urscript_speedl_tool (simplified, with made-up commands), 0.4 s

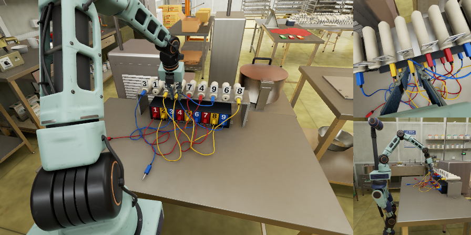R -16 433 749, 8 94 34, 97 0 -22, 25. Base. Camera 1465, -2 60 80, 100 3 0

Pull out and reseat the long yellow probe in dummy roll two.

speedl(in_tool([0.002, 0.000, 0.000, 0.00, 0.00, 0.00]), a=5)
rq_move(255)
set_base([0.000, 0.000, 0.000])
